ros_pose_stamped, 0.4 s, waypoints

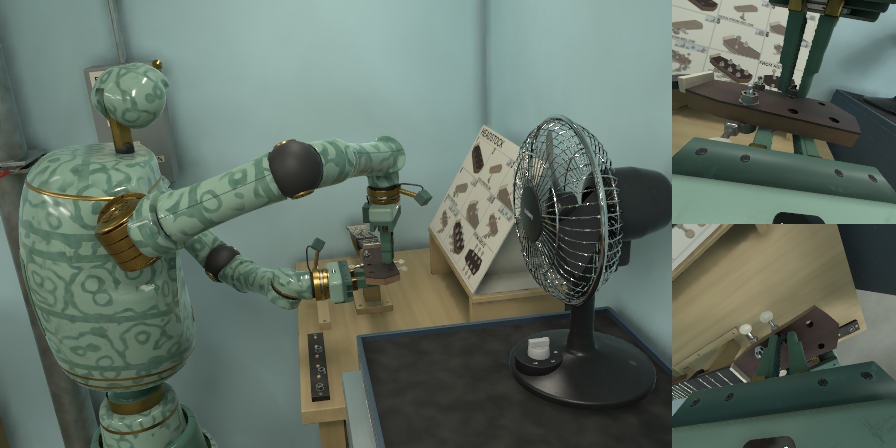R 563 -190 217, -1 0 -100, -52 -85 0, 12. L 554 -185 171, 97 -22 2, -22 -97 0, 23. Base. Camera 124 -1350 735, 26 91 -33, 95 -30 -9
right_pose: {position: {x: 0.5632, y: -0.1898, z: 0.2170}, orientation: {x: 0.962, y: -0.272, z: -0.003, w: 0.001}}
right_gripper: {position: 0.0124}
left_pose: {position: {x: 0.5544, y: -0.1847, z: 0.1713}, orientation: {x: 0.697, y: -0.079, z: 0.709, w: 0.080}}
left_gripper: {position: 0.0234}
base: {forward: 0.0000, left: 0.0000, turn_left: 0.000}

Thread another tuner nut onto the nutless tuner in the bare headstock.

right_pose: {position: {x: 0.5621, y: -0.1885, z: 0.2154}, orientation: {x: 0.714, y: -0.700, z: -0.003, w: 0.004}}
right_gripper: {position: 0.0000}
left_pose: {position: {x: 0.5549, y: -0.1852, z: 0.1727}, orientation: {x: 0.695, y: -0.081, z: 0.710, w: 0.079}}
left_gripper: {position: 0.0000}
